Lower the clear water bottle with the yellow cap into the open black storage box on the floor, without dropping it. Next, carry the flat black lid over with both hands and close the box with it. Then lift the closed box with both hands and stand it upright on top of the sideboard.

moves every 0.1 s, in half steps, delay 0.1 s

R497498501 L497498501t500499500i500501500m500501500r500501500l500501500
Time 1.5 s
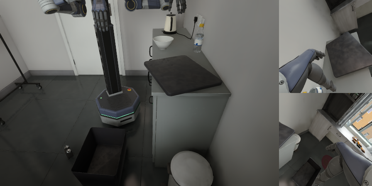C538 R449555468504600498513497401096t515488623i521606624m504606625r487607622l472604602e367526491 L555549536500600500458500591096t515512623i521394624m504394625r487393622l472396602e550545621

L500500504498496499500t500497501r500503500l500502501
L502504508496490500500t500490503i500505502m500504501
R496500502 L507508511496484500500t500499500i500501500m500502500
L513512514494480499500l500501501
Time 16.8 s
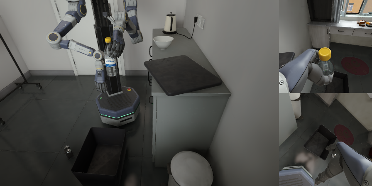C538 R424667492504593537490537408096t515488623i521606624m504606625r487607622l472604602e351582506 L449589458447581476458500591054t515485624i521416625m504415625r487420622l472417609e486595554

L502494504
R501500503 L502496504
R501506503e500508500 L501502503e500506500
R501514503e500516500 L501510503e498514499
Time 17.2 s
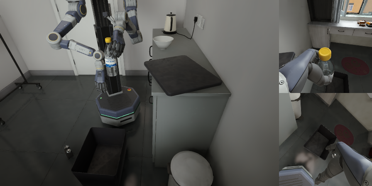C538 R424667492504593537490537408096t515488623i521606624m504606625r487607622l472604602e351582506 L450589458447581476458500591054t515485624i521416625m504415625r487420622l472417609e486596554

R499518502e500520500 L501518503e501520498
R499524502e500526500 L501522503e501524498
R501530503e501532498 L502526504i499511500m501507499r501503499e501532498
R501536503e501538498 L502534505e501538498
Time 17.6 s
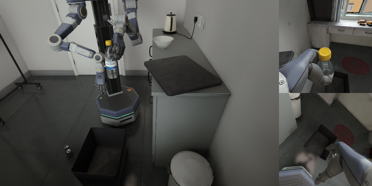C538 R424673492504593537490537408096t515488623i521606624m504606625r487607622l472604602e351588506 L449594457447581476458500591054t515485624i521416625m504415625r487420622l472417609e486602554

R501540503e503542499 L502538504e500542500
R501546503e503546502 L501544503e501542503
R501550503e503546502 L501546503e501542503
R502544501e503542499 L502542504e502542501
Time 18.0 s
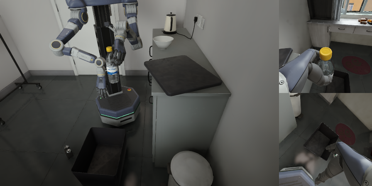C538 R424683492504593537490537408096t515488623i521606624m504606625r487607622l472604602e351598506 L449604458447581476458500591054t515485624i520416626m504415625r488420621l472417609e486611555

R502540501e501542498 L502538504e500540500
R500538500e500540500 L500536504e501538498
R499538502e500540500 L500534504e501538498
R499538502e500540500 L501536503e501538498
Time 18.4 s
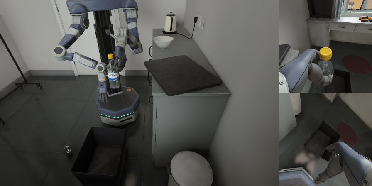C538 R424692492504593537490537408096t515488623i521606624m504606625r487607622l472604602e351607506 L449614458447581476458500591054t515485624i520416626m504415625r488420621l472417609e486621555

R501536503e501538498 L501534503e499538497
R501536503e501540498 L501536503e501538498
R501540503e502542501 L501538503e500540500
R502540501e502540501 L502536504e500538500
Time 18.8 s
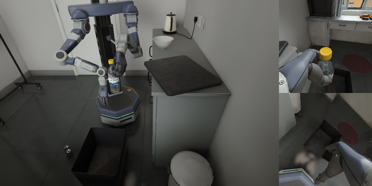C538 R424701492504593537490537408096t515488623i521606624m504606625r487607622l472604602e351616506 L449623458447581476458500591054t515485624i520416626m504415625r488420621l472417609e486630555

R502536501e501538498 L501534503e501536498
R501536503e501538498 L501532503e501538498
R499536502e500538500 L502534504e501538498
R499536502e500538500 L502534504e501538498
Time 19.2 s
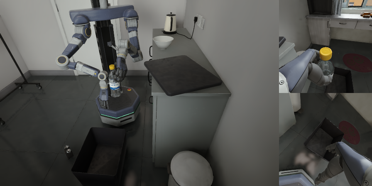C538 R424710492504593537490537408096t515488623i521606624m504606625r487607622l472604602e351625506 L449632458447581476458500591054t515485624i520416626m504415625r488420621l472417609e486638555

R501536503e501538498 L501534503e501538498
R501536503e501540498 L501534503e501538498
R500540500e502542501 L501538503e500540500
R500540500e502540501 L501538503e500540500
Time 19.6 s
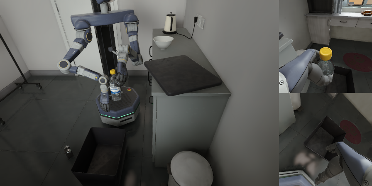C538 R424719492504593537490537408096t515488623i521606624m504606625r487607622l472604602e351634506 L450640458447581476458500591054t515485624i520416626m504415625r488420621l472417609e486647555

R501538503e501538498 L501534503e501538498
R501536503e501540498 L501532503e501538498
R502540501e500542500 L502536504e500540500
R500538500e500540500 L501536503e500540500
